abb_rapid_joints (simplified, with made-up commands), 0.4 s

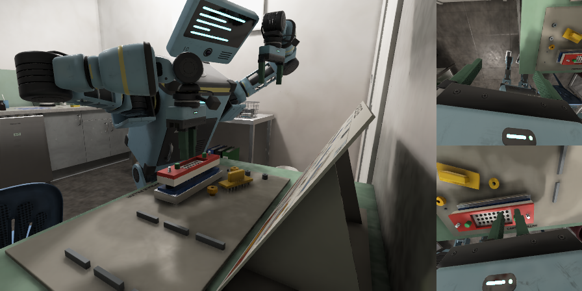R joints 137 60 -95 120 -77 94 -139, 430 -273 123, 0 0 -100, 34 -94 0, 22. L joints 160 41 -87 109 -50 107 -105, 369 177 323, 0 0 -100, 0 -100 0, 110. Torso joints 379. Base. Camera 898 -627 282, -69 69 -23, 70 71 2
T_ROB_R: MoveAbsJ [137.0,59.7,-95.4,120.1,-77.2,94.2,-139.4], v10, fine, tool0;
T_ROB_R: g_MoveTo 22.5;
T_ROB_L: MoveAbsJ [159.9,41.3,-86.7,108.8,-49.8,106.8,-105.3], v10, fine, tool0;
T_ROB_L: g_MoveTo 110.0;
Set_torso [379.1];
Set_base [0.0,0.0,0.0];

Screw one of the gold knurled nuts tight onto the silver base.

T_ROB_R: MoveAbsJ [129.6,50.1,-96.9,112.8,-83.4,88.7,-147.0], v200, fine, tool0;
T_ROB_R: g_MoveTo 49.1;
Set_base [0.1,0.0,0.0];
